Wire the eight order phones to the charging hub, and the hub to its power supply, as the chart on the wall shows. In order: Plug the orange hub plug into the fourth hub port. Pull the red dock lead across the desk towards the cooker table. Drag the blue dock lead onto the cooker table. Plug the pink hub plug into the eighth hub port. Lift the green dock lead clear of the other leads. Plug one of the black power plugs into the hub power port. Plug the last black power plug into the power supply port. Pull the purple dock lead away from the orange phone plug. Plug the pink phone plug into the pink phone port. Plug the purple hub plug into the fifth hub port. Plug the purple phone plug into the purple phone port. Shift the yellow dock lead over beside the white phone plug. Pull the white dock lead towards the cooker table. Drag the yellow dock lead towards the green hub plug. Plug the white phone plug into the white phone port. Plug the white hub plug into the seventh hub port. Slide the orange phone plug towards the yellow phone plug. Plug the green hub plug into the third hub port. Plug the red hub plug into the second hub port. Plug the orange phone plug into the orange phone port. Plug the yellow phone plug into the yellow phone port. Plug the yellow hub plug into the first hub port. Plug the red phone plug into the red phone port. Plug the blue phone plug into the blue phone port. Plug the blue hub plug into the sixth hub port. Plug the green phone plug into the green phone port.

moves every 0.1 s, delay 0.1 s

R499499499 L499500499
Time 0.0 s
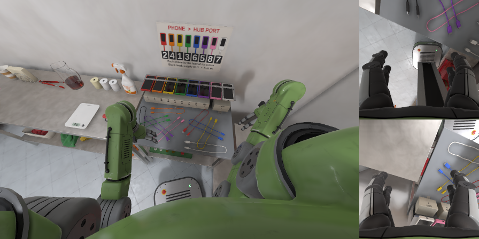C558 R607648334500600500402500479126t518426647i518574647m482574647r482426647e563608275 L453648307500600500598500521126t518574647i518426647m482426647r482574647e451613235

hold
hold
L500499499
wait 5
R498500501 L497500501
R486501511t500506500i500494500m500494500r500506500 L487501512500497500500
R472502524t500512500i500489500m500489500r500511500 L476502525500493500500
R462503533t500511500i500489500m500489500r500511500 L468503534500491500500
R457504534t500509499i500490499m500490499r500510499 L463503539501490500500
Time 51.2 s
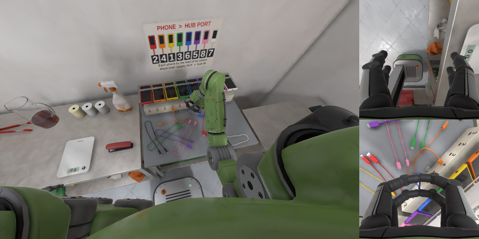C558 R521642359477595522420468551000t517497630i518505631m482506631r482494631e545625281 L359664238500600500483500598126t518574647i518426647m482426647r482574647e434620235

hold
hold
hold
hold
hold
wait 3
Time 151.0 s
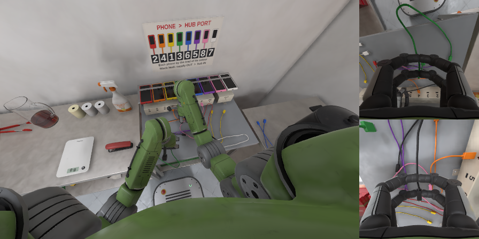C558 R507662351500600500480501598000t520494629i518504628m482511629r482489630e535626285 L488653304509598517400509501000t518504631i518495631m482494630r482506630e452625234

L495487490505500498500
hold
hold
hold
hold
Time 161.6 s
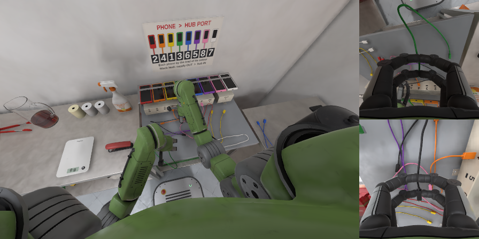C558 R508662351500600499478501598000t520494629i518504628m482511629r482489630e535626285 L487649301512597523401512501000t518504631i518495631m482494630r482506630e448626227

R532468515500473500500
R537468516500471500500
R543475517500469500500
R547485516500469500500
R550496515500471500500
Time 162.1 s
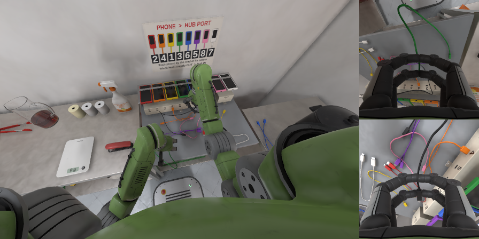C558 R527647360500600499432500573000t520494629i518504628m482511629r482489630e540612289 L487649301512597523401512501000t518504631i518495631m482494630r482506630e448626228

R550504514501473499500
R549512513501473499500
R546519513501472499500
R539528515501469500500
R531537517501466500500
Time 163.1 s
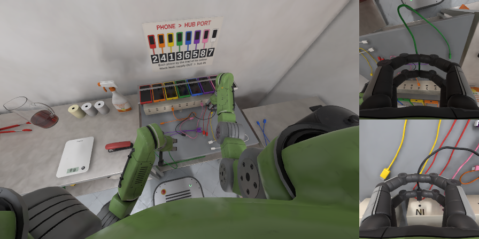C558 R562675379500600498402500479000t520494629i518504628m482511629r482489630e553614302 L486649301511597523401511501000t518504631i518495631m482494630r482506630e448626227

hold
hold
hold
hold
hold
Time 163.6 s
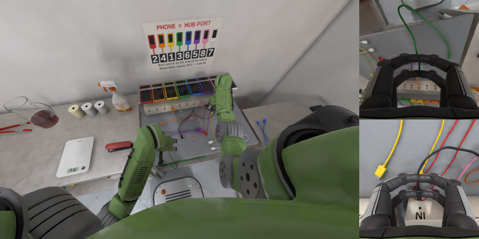C558 R562678381500600500402500479000t520494629i518504628m482511629r482489630e554616304 L487649301511597523401511501000t518504631i518495631m482494630r482506630e448626227

R499500500
hold
R499499499
hold
hold
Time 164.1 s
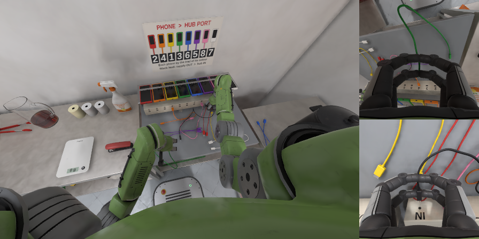C558 R562678381500600500402500479000t520494629i518504628m482511629r482489630e553616304 L486649301511597523401511501000t518504631i518495631m482494630r482506630e448626227

hold
hold
hold
hold
hold
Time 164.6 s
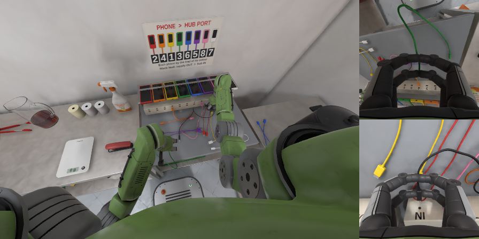C558 R562678381500600500402500479000t520494628i518504628m482511629r482489630e553616304 L486649301511597523401511501000t518504631i518495631m482494630r482506630e448626227

hold
hold
hold
hold
hold
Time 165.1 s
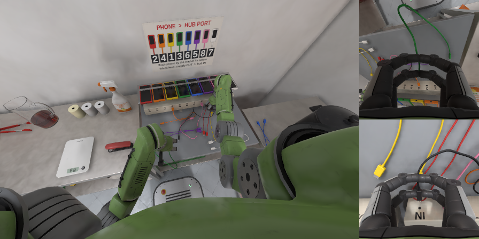C558 R562678381500600500402500479000t520494629i518504628m482511629r482489630e553616304 L486649301511597523401511501000t518504631i518495631m482494630r482506630e448626227

hold
R497499507
R496499514
R496498514
R498498509
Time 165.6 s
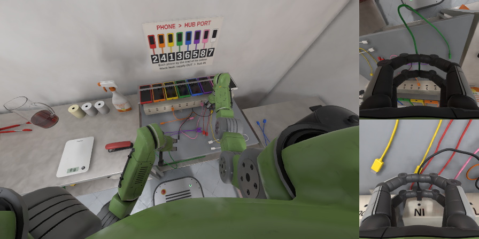C558 R561678385500600500402500479000t520494628i518504628m482511629r482489630e553614308 L486649301511597523401511501000t518504631i518495631m482494630r482506630e448626227

R498498507
R498497507m500470474r500532472
R497496509r500532473
R497496510
R498496510
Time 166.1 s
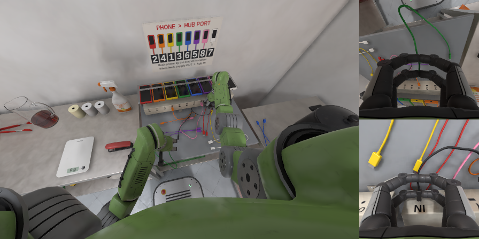C558 R560678389500600499402499480000t520494629i518504628m482509628r482490629e553612313 L486648302511597523401511501000t518504631i518495631m482494630r482506630e448626228

hold
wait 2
R498495505
hold
R498495505
R499495502
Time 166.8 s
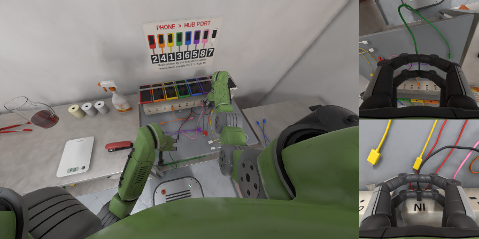C558 R560678390500600499402499480000t520494629i518504628m482509628r482490629e553612314 L486649302511597523401511501000t518504631i518495631m482494630r482506630e448626228

R499495499i500470472
R499496498t499515488i500478482m500477483r500525482
Rt499502497i500496496m500493496r500509495
R499496499t499490502i500511502m500506502r500495502
Rt499488502i500514502m500508502r500493502
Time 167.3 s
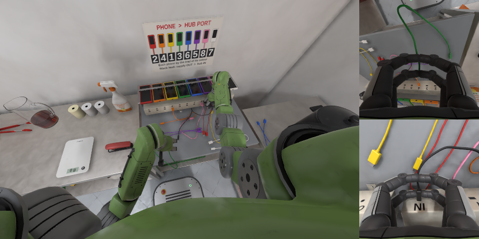C558 R560678388500600500402500480000t519493629i518504628m482510629r482489630e553612311 L486649301511597523401511501000t518504631i518495631m482494630r482506630e448626227

Rt499488502i500515502m500508502r500493501
Rt499495501i500508501m500505501
Rt499500500i500502500m500501500r500499500
Rt500502500i500498500r500501500
hold
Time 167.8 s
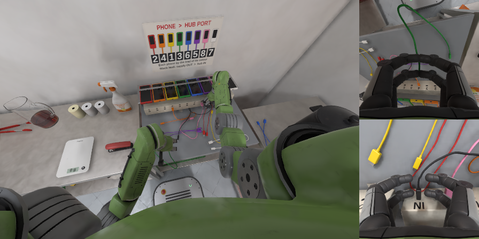C558 R560677389500600500402500479021t518482631i518519631m482518631r482482631e553612312 L487649301511597523401511501000t518504631i518495631m482494630r482506630e448626227

hold
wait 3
R500498498
R501491492
R502486487
R502489489
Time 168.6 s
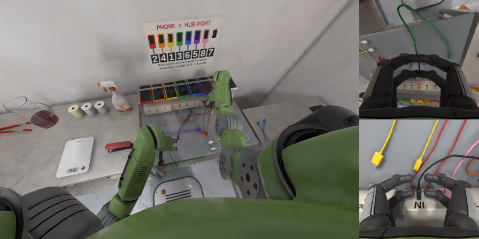C558 R560675386500600500402500479018t518483631i518517631m482517631r482483631e553612310 L487649301511597523401511501000t518504631i518495631m482494630r482506630e448626227

hold
hold
hold
hold
hold
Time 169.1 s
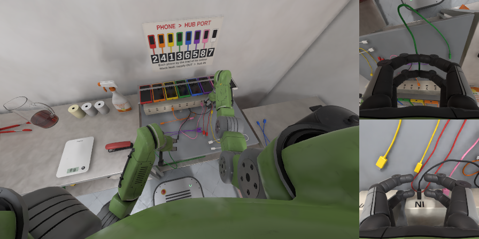C558 R561673385500600500402500479018t518483631i518517631m482517631r482483631e553613308 L486649301511597523401511501000t518504631i518495631m482494630r482506630e448626227

hold
hold
hold
hold
hold
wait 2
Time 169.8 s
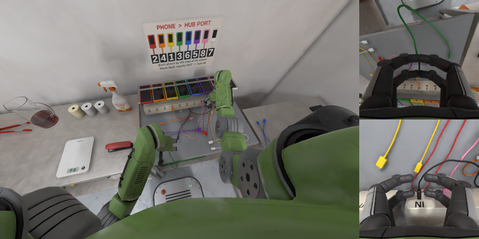C558 R561673385500600500402500479018t518483631i518517631m482517631r482483631e553613308 L487649301511597523401511501000t518504631i518495631m482494630r482506630e448626227

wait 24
L490499510499497501500
L481498523497495503500
L477498529495494503500
L476498530495493503500
L475497530496493503500
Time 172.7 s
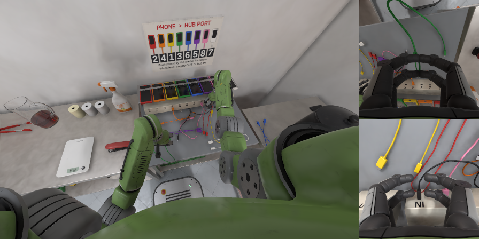C558 R561673385500600500402500479018t518483631i518517631m482517631r482483631e553613308 L480648309507598519400508495000t518504631i518495631m482494630r482506630e451623234

L475497529496493504500
L476498529496493504500
L477499529496494503500
L481501525496495502500
L486504521495497501500r500467468
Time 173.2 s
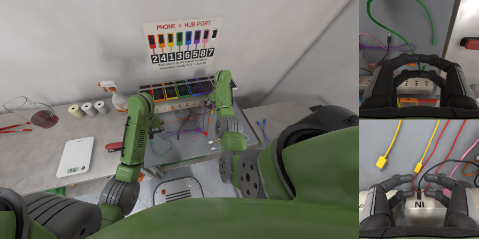C558 R561673385500600500402500479018t518483631i518517631m482517631r482483631e553613308 L467648325500600510402502482000t518504631i518495631m482494630r482506630e454617250

L491509516494499500500
Re500500501 L495512510494500499500e500493518
Re500501501 L500514498494500499500e500495506
Re500501501 L504515486494500499500e500499495
L506516478495500499500
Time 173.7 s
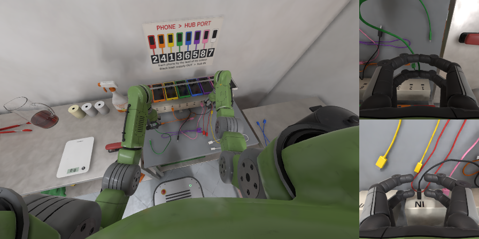C558 R561674385500600500402500479018t518483631i518517631m482517631r482483631e553614307 L463654332500600497402500479000t518504631i518495631m482494630r482506630e454613259

L506517476496500499500m500533468
L507519475497500499500
L507521475497500499500
Re500501501 L507523475496500499500e499508483
L507524476496500499500e499506485
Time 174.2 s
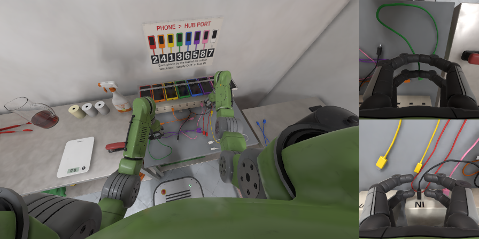C558 R561674385500600500402500479018t518483631i518517631m482517631r482483631e553614308 L466664320502599490402500479000t518504631i518495631m482494630r482506630e454618251

L507524479497500499500
L506524482498500499500
L505524485
R500498497500499500500 L505525485498500500500
R502492485500495500500 L504523486
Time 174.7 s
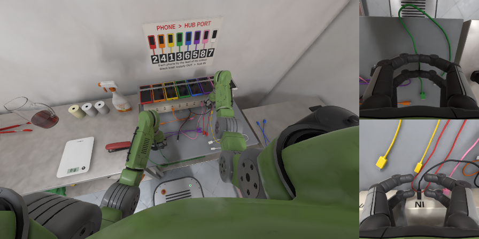C558 R561674385500600500402500479018t518483631i518517631m482517631r482483631e553614308 L470677310503599485402500479000t518504631i518495631m482494630r482506630e453624243

R504485471500489500500 L503520488499500499500t500477478i500534466m500533469
R506479459500485500500 L502511492t500484485i500526477m500525479r500475479
R506476453500481500500 Lt500501496i500505493m500505494r500495494
R499479454499476500500 Lt500513499i500489499m500490500r500510500
R490484459499471499500 Lt500513500i500486500m500487500r500513500
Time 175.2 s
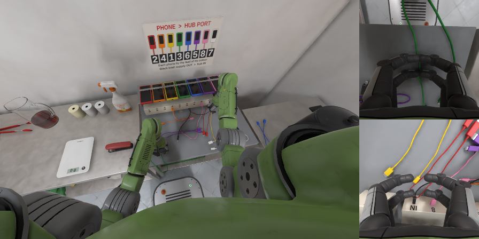C558 R563666369500600501409500459018t518483631i518517631m482517631r482483631e553617293 L472685305504598483402500479000t518505630i518496630m482493630r482507630e453627240

R481490468499464499500 L499498500m500486502r500514502
R474495476498459500500 L499495500t500504501m500493501r500507501
R469499481498456500500 L499486500m500499500r500502500
R466501482499456500500 L497476502502499501500m500501500r500499500
R466501483500456500500e492504486 L491464507505497502500
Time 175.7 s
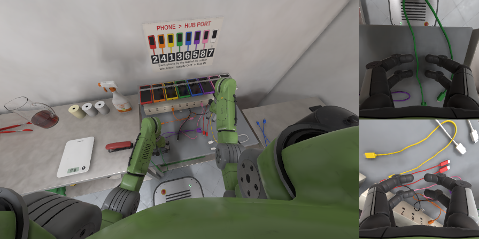C558 R553661354500600501455501411018t518483631i518517631m482517631r482483631e549614278 L472683305504598483402500479020t518518631i518482630m482480630r482520631e453626241

R465500483499456500500e493506488 L484456511508496502500e500491500
R465500483499457500500e494505489 L478455516510495502500
R466502483499457501500 L473459519510494503500
R466503485500456501500e495503491 L465470523506493502500
R465506487500457501500 L457483526502493501500
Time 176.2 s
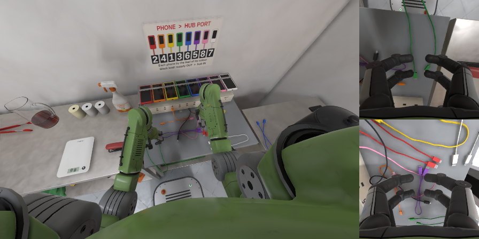C558 R535662345500600500534500406018t518483631i518517631m482517631r482483631e546616271 L462661313501600498404500471021t518518631i518482630m482481630r482519631e452621241

R463510489500461500500 L452493527500493501500
R460515490500465500500 L450499524500493501500
R459518492500468501500 L448501513501493501500
R460519493500469501500 L446501501501493501500
R463518493500471501500 L446501490500493501500
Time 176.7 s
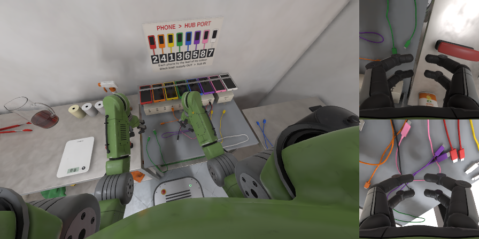C558 R514669339501600500587499452018t518483631i518517631m482517631r482483631e542618268 L437657325501600500409500459021t518518631i518482630m482481630r482519631e448617252

R468516494500474501500 L447500484500493501500
R481509496500484501500 L448501479501493501500
L450502476500492501500
L451501473500492501500
R501500500 L453500470500493501500
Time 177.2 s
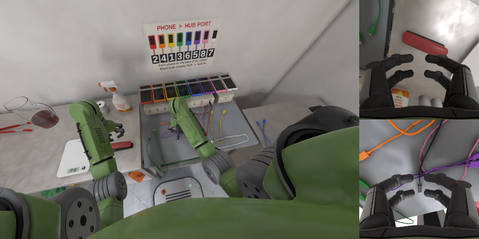C558 R501675337501600500599499486018t518483631i518517631m482517631r482483631e539620271 L408658317501600500415501447021t518518631i518482630m482481630r482519631e443617251

R501500500 L455501466500493501500
L458501464499493501500
L460501461499493501500
L463501458499493501500
L467501455500493501500
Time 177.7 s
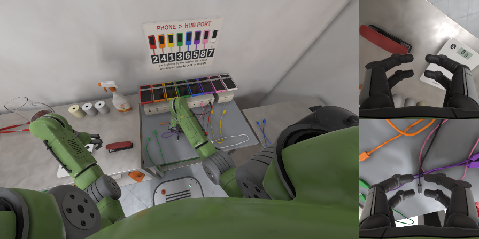C558 R501676338500600500599500486018t518483631i518517631m482517631r482483631e539620271 L384659299501600500423501436021t518518631i518482630m482481630r482519631e438617247

L471501452500492501500
L476501449499492501500
L481501447499493501500
L483501446499493500500
L484501446499493500500
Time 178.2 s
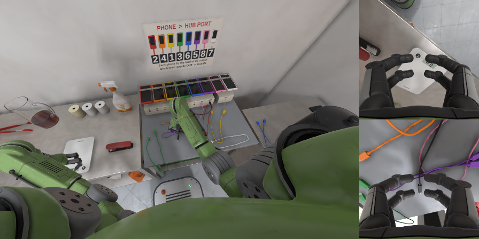C558 R501676338500600500599500486018t518483631i518517631m482517631r482483631e539620271 L369659273500600501433501426021t518518631i518482630m482481630r482519631e437617241

L485501446499492500500
L486501446499492501500
L488501451499493501500
L490501458499495500500
L494500475499497500500
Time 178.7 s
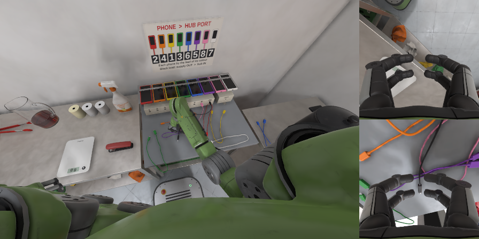C558 R501676338500600500599500486018t518483631i518517631m482517631r482483631e539620271 L361660245500600501443501418021t518518631i518482630m482481630r482519631e435617236

L499499491
hold
hold
hold
hold
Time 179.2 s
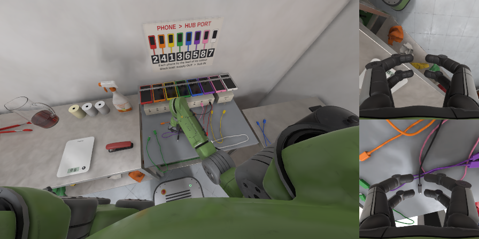C558 R501676338500600500599500486018t518483631i518517631m482517631r482483631e539620271 L359660239500600500446500416021t518518631i518482630m482481630r482519631e434616235

R502499499
hold
hold
hold
R501504495508499499500 Le501496500
R501509491516499498500
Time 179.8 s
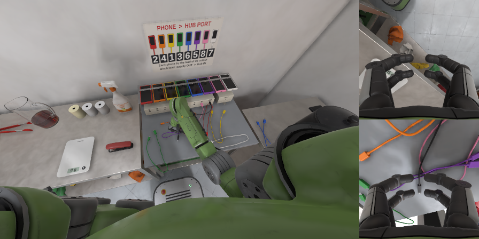C558 R501675338500600501599500486018t518483631i518517631m482517631r482483631e539620271 L359660239500600500446500416021t518518631i518482630m482481630r482519631e434616235

R500510489519499498500 L502499499
R500511490517499498500
R500516493511500499500
R500520497t500502500i500497500m500497500r500503500
R500515500t500504500i500495500m500495500r500505500
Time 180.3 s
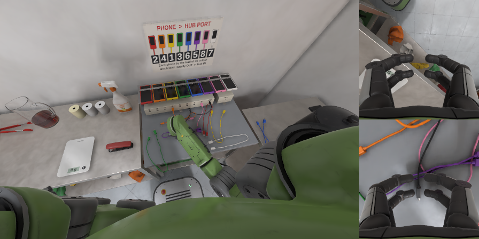C558 R501683335504596527599500487018t518483631i518517631m482517631r482483631e546627258 L359660239500600500446500416021t518518631i518482630m482481630r482519631e434616235

R501506500t500504500i500495500m500495500r500505500
Rt500504500m500496500r500504500
Rt500502498i500496497m500496498r500504498
R501502499t500508494i500486491m500486491r500514491
Rt500514489i500478483m500477483r500523483
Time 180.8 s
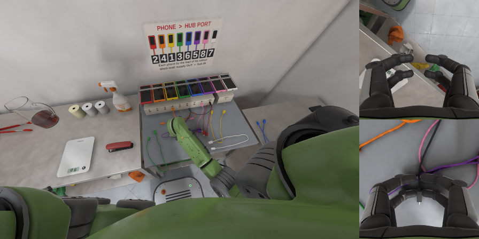C558 R501685334503596527599500487005t518489629i518510629m482512630r482488630e547628257 L359660239500600500446500416021t518518631i518482630m482481630r482519631e434616235

R501500499i500481486m500477483r500523483
R501498498t500507496i500487492m500480487r500520487
R500496490500499500500t500503499i500493496m500485492r500515492
R499494482t500495505i500508505m500500502r500500502
R498498479500498500500t500495504
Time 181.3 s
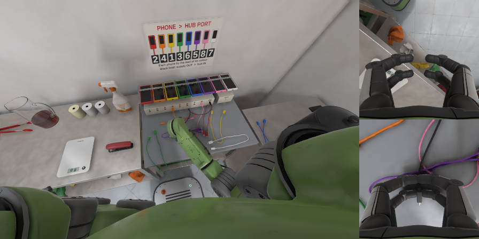C558 R501685331503596527599500488000t518493627i518504626m482511629r482489629e547628256 L359660239500600500446500416021t518518631i518482630m482481630r482519631e434615235

R498502481t500493503i500510504m500503502r500497502
R500503488t501493501i500509502m500506501r500494501
Rm500506500r500493500
Rr500495499
Ri500501500
